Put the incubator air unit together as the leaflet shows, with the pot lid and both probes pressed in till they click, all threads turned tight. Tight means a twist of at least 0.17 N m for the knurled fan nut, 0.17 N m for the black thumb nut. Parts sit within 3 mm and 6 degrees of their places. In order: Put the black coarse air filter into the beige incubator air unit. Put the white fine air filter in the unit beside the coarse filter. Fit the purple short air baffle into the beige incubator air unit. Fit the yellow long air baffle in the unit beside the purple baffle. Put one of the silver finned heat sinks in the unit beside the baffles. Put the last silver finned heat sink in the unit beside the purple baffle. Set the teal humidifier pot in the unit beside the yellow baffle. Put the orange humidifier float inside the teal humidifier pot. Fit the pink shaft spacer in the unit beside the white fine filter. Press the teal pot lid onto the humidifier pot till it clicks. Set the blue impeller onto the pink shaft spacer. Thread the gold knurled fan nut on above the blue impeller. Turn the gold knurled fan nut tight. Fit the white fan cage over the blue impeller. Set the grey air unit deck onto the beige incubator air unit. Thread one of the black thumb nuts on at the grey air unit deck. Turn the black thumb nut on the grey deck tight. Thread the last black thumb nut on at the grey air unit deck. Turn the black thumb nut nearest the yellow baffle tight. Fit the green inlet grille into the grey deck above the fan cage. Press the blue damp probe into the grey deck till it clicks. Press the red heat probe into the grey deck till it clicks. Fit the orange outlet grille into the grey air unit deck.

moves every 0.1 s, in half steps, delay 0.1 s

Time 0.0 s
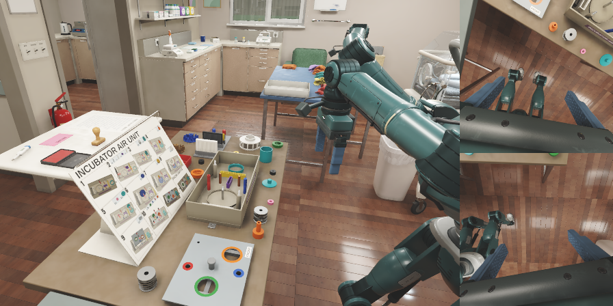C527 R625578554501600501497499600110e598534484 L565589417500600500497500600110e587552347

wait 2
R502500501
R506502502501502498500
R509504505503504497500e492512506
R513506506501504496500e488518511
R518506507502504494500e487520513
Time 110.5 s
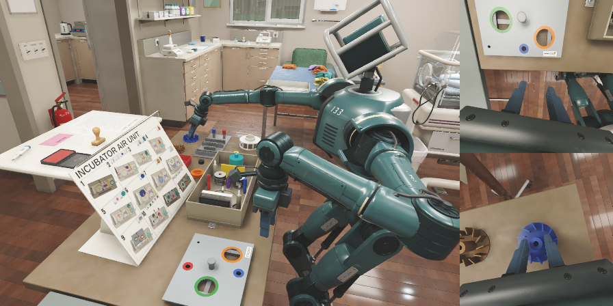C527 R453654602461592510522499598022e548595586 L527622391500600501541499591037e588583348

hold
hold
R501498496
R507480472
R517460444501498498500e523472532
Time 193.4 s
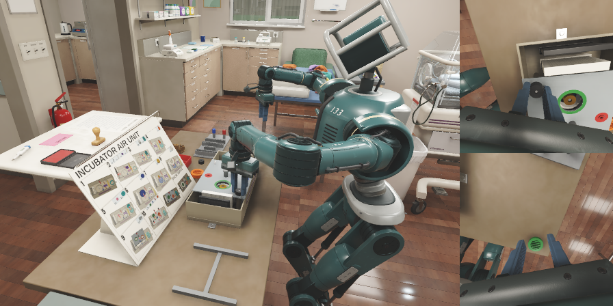C527 R544624585502600500472501596039e609583617 L511638452500600500428499569024e537572381

L502502501500614500500
L500502500501614498500e499504502
L500502500500616497500
L501502498500614500500
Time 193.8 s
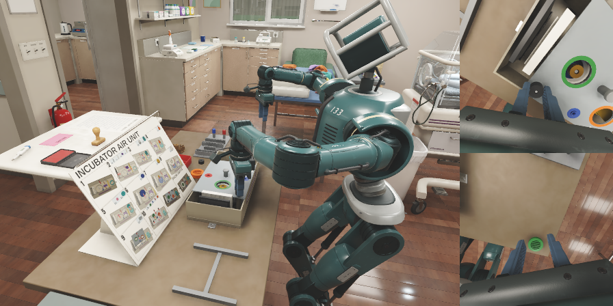C527 R544624585502600500472501596039e609583617 L511638452500600500502500600024e536572381

L501502498500616500500
L501502498500606500500
L501502498498568499500
L501502498498526499500
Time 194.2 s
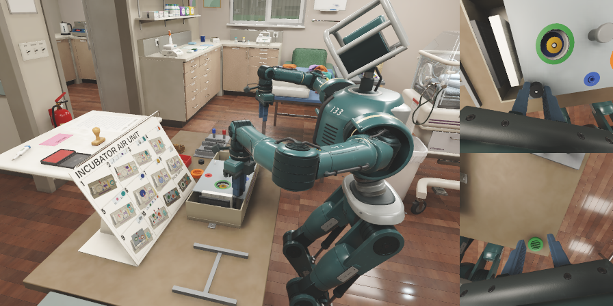C527 R544624585502600500472501596039e609583617 L511638452499600500571501570024e536574381

hold
hold
L501502498500500500510
L501502498500500500507
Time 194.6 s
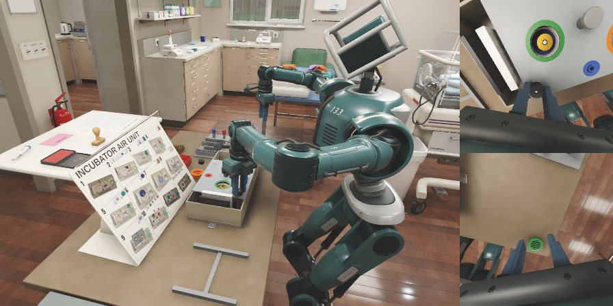C527 R544624585502600500472501596039e609583617 L511638452500600500575501566024e536574381

hold
hold
L500498500500492500500e500492503
L500498500500454500500e500490503
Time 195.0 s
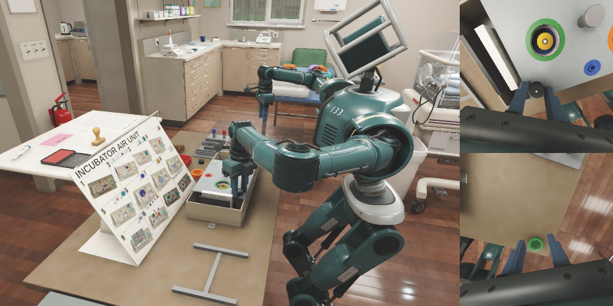C527 R544624585502600500472501596039e609583617 L511638452500600500575500566031e536574381

L499500502500412500500
L499500502500388500500
L500500500500386500500e500492503
L500500500500384500500
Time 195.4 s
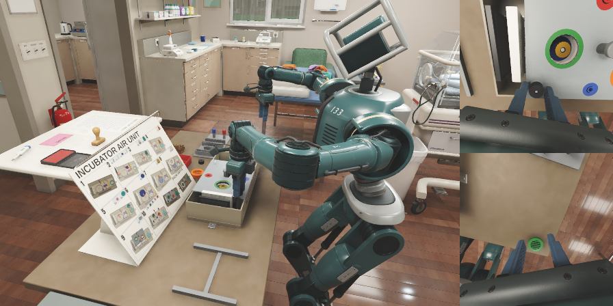C527 R544624585502600500472501596039e609583617 L511638452500600500521500598031e536573381

L500500500500386500500
L500500500500386500500
L500500500500386500500e502488501
L500500500500386500500
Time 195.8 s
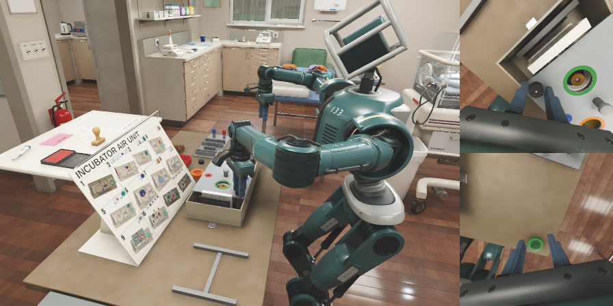C527 R544624585502600500472501596039e609583617 L511638452500600500443500582031e537571381

L502500501500384500500
L502500501500384500500
L500500500500386500500
L500500500500386500500e502488501
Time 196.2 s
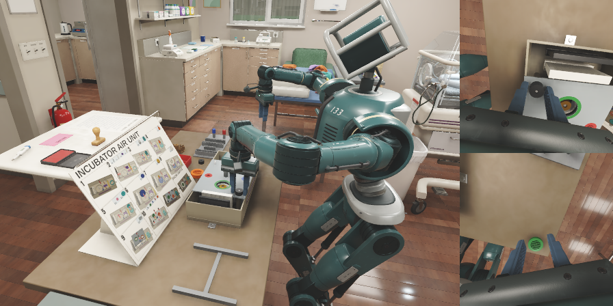C527 R544624585502600500472501596039e609583617 L511638452500600500401500513031e537570382

L500500500500386500500
L499500502500386500500
L499500502500384500500
L498500499498384499500e499488507
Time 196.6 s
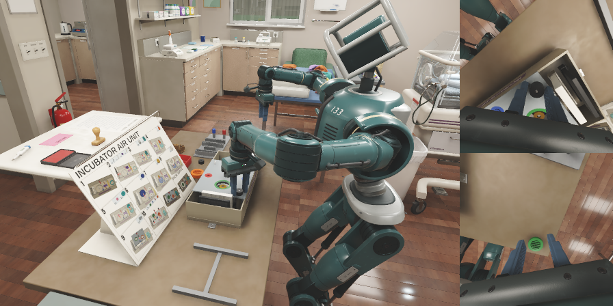C527 R544624585502600500472501596039e609583617 L511638452499600501423500436031e537569382

L500500500498386499500
L500500500500386500500
L500500500499386502500
L501500498500384500500e502488504
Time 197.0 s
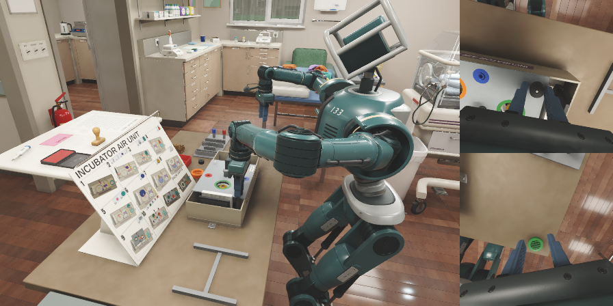C527 R544624585502600500472501596039e609583617 L511638452499600500495500400031e537567383

L500500500500384500500
L500500500500386500500
L500500500498386499500
L500500500498386499500e499486507
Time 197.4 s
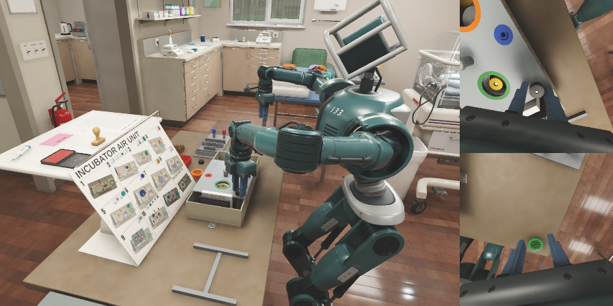C527 R544624585502600500472501596039e609584617 L511638452499600500571500429031e537565383

L500500500500394500500
L500500500500432500500
L501500498500474500500
hold
